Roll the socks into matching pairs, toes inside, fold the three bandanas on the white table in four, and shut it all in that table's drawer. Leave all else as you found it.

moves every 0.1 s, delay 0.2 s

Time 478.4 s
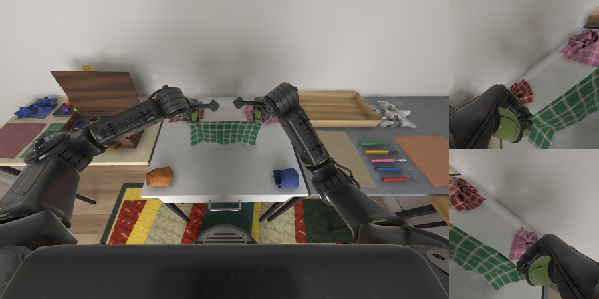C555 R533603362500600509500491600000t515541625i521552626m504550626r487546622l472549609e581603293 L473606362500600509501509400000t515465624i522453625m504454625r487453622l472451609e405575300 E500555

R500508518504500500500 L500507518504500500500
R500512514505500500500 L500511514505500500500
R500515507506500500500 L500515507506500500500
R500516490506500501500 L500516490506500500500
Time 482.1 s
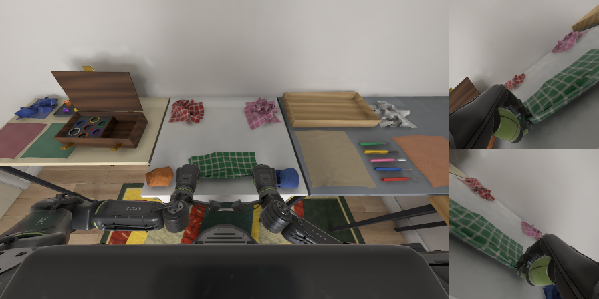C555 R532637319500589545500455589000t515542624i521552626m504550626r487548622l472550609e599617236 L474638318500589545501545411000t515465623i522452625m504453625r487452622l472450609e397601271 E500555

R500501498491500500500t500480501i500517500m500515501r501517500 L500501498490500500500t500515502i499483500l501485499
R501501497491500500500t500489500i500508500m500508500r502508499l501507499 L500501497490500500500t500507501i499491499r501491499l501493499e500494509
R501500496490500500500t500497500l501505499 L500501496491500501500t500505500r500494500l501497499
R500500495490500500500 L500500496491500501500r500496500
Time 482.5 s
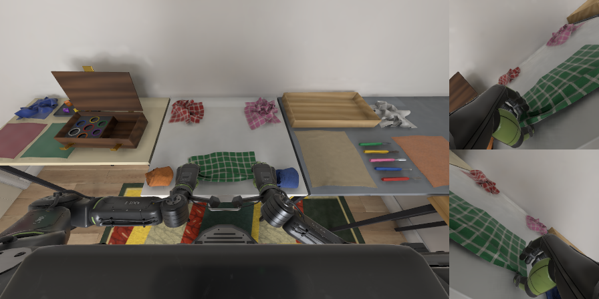C555 R533638317500594533500467594033t515523624i521571626m504570626r487570622l471571610e598618239 L474638316500595532501532405031t515475624i521430626m504429626r487433622l472428610e397600272 E500555

R499500495492500500500r500501500l501502500 L501499495492500500500
R500499494493500500500e498500509 L500499494493500500500
R500498494493500500500 L500498494493500500500t500499500
R500497493493500500500 L500496494493500500500t500499500
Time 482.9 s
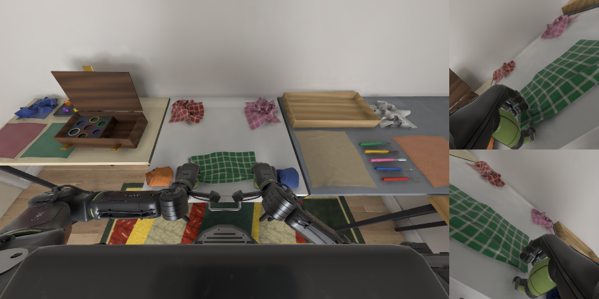C555 R532637315500598520500480598035t515522624i521572626m504572626r488572621l472574609e596619242 L474638314500598520500520402036t515479624i521428625m504428626r487428622l472426609e397598275 E500555

R500495492494500500500 L500495493494500500500
R500493492495500500500 L500494492495500500500
R500491495495500500500 L501491494495500500500
R500490497495500500500 L500490496496500500500
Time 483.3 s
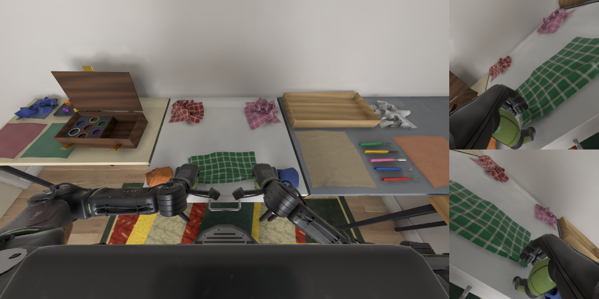C555 R533635311500599511500489599035t515522624i521572626m504572626r488572621l473574609e595619245 L474636311500599511501511401035t515478624i521428625m504428626r487428622l472426609e397598276 E500555

R500494498 L500494498497500500500
hold
hold
hold
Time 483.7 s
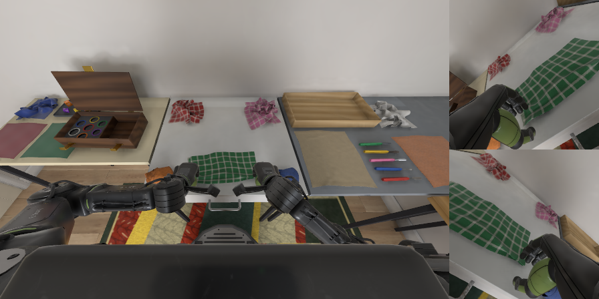C555 R533632310500600506500494600035t515522624i521572626m504572626r488572622l473574609e593620248 L474633309500600505501505400035t515478624i521428625m504428626r487428622l472426609e398597278 E500555

R499499504500496500500t500497500i500502500m500503500r500502500l500503500 L501498501500504500500t500503500i500498500m500498499r500497500l500497500
R499497508499492500500 L501496501500507501500
R498496510499491500500r500502500 L501496502500509501500t500502500m500498500
R498496511499490500500 L502496502500510501500
R497496511499489501500 L502495501500511501500
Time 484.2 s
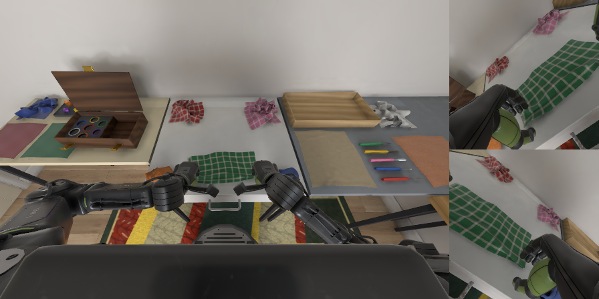C555 R532631312500600505494495600039t515520624i521573626m504574626r488574622l472576609e594619251 L474632309499600505495505400038t515480624i521427625m504427625r487426622l472424609e397595278 E500555

R497496511499489501500 L502495501500511501500
R496496511499488500500 L503495501500512501500e493486505
R495496512499487500500 L504495502500513501500
R494496513499486501500 L505496502499514502500
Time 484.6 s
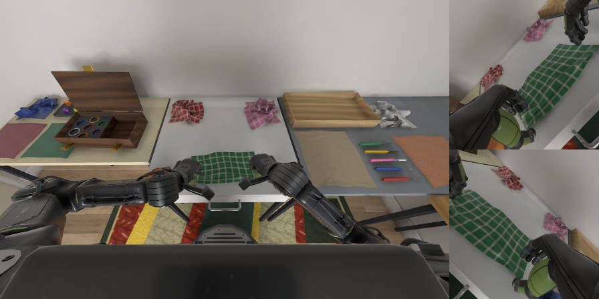C555 R531629316498600503478496598040t515519624i521574626m504575626r488575622l472577609e596617256 L475629310499600505479505402040t515481624i521426625m504425625r487425622l472423609e394591279 E500555

R493497513499485501500 L506496502499515502500
R492497513499484501500 L507496502500516501500
R491497513499483500500 L507497503500517501500
R491498513499482500500 L508498503499518502500
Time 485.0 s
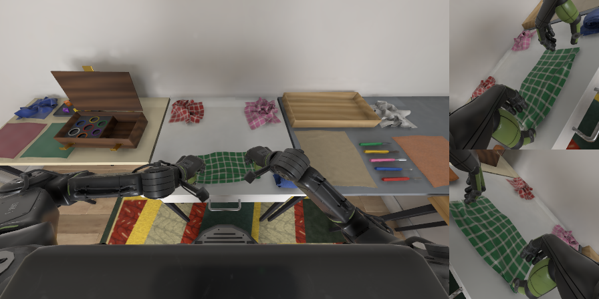C555 R528627322498600501458498591040t515519624i521574626m504575626r488575622l472577609e598613263 L477627311497600505459503409040t515481624i521426625m504426625r487425622l472423609e392586281 E500555

R490499513499482501500 L509498503499518502500
R489499513499482501500 L509499502500518501500
R488500511499482501500 L510501502501518501500
R487501510499482501500 L511502502502518501500e502489509
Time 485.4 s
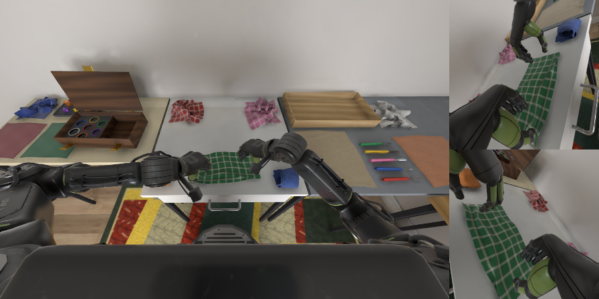C555 R524626328498600499436500577040t515519624i521574626m504575626r488575622l472577609e598610271 L481626313495600505437501423040t515481624i521426625m504426625r487425622l472423609e391581283 E500555

R486502510499482501500 L512502502502518501500e503490510
R486503510499482501500 L513503502502518501500
R485504509499483501500 L514504502502517500500
R485504508500484501500 L514504502502516500500
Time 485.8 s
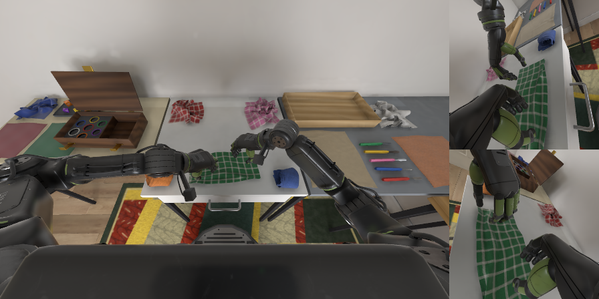C555 R518626332498600496417500557040t515519624i521574626m504575626r488575622l472577609e595607279 L485626314495600508418501443040t515481624i521426625m504426625r487425622l472423609e391578286 E500555

R485505507500484501500 L514505502501516501500
R485506506500485500500 L515505502502515501500
R485505505500487500500 L515506501502513500500
R487505504500488500500 L513506501501512500500
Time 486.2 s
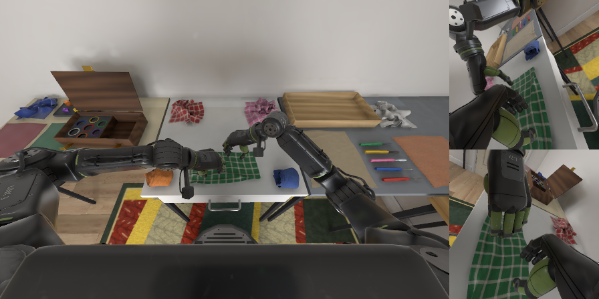C555 R511628336498600495406500534040t515519624i521574626m504575626r488575622l472577609e590605286 L491628315496599511406501465040t515481624i521426625m504426625r487425622l472423609e395577291 E500555

R488505504500488501500 L512506501501512500500
R487506503499489501500 L512506501501511500500
R488506503499490500500 L512505501501510500500
R489506503500491500500 L512505501501509501500
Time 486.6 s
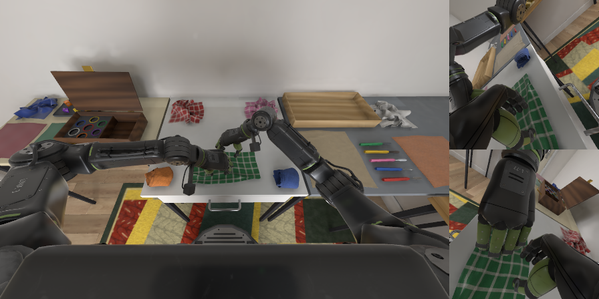C555 R505630338499600494401500515040t515519624i521574626m504575626r488575622l472577609e583603292 L497630316498599514401501484040t515481624i521426625m504426625r487425622l472423609e400576295 E500555

R489505502500492501500 L511505501501508501500
R494503500500495500500 L507504500501505500500
R498501499
L500501499
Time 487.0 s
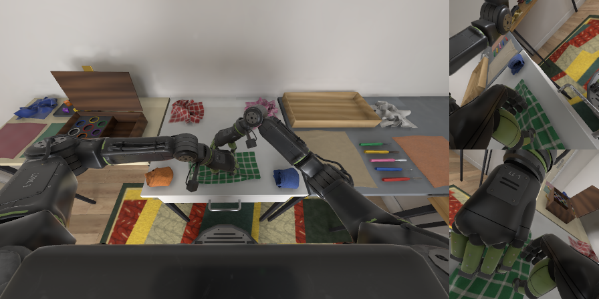C555 R500632340500600493400500501040t515519624i521574626m504575626r488575622l472577609e577602295 L502632317499599515400500498040t515481624i521426625m504426625r487425622l472423609e404576299 E500555

hold
hold
hold
hold
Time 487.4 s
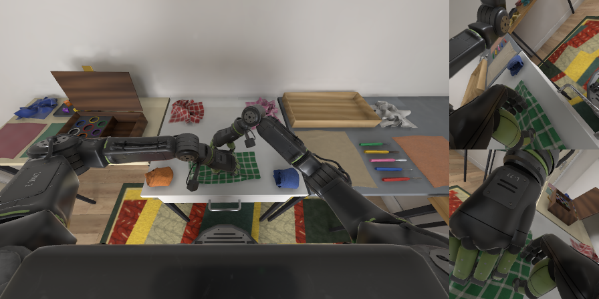C555 R500632340500600493400500500040t515519624i521574626m504575626r488575622l472577609e576602296 L503632317500599516400500499040t515481624i521426625m504426625r487425622l472423609e405576299 E500555

L500501498
hold
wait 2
R499506499 L500506498500501500500
R498511499 L499512498
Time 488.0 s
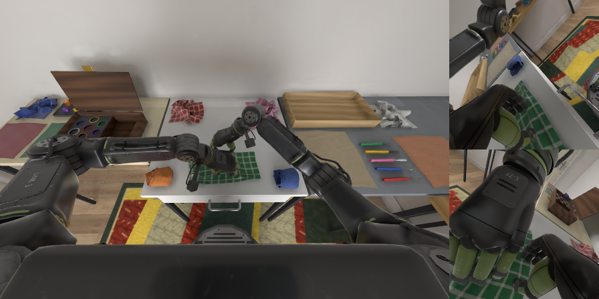C555 R500632340500600493400500500040t515519624i521574626m504575626r488575622l472577609e576602296 L503632317500599516400500499040t515481624i521426625m504426625r487425622l472423609e405576299 E500555

R498514499 L499515498
R498513499 L499514498
R499511499 L500511498
R500508499 L501508499
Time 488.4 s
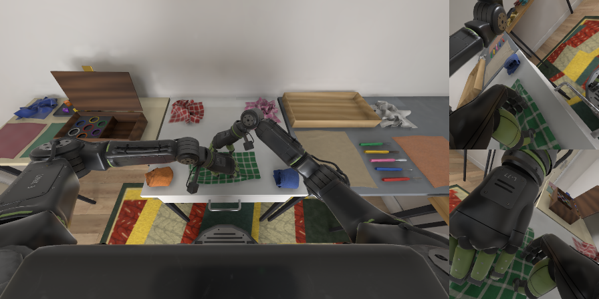C555 R499637340500600493400500500040t515519624i521574626m504575626r488575622l472577609e576603295 L502637317500599516400500500040t515481624i521426625m504426625r487425622l472423609e405578298 E500555

hold
hold
hold
L500501499
